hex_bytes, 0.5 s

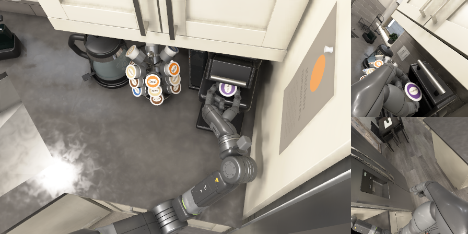R -103 589 -371, 26 54 80, 72 44 -54, 96, tips 15 -12 123, 21 106 124, 4 106 125, -13 107 122, -28 104 102. L 101 842 410, 39 10 91, 91 6 -40, 24, tips 15 -19 124, 15 -73 126, 6 -43 68, -10 -42 60, -21 -41 54. Camera 1161, -4 93 37, 100 5 0

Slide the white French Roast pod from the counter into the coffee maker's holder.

8077FB8058008008000008008008008008008008008008008008008008008008007557E396E7E66D97CCE7F7F88137FE7FE80B7F98007F07E28047F37F2800800800
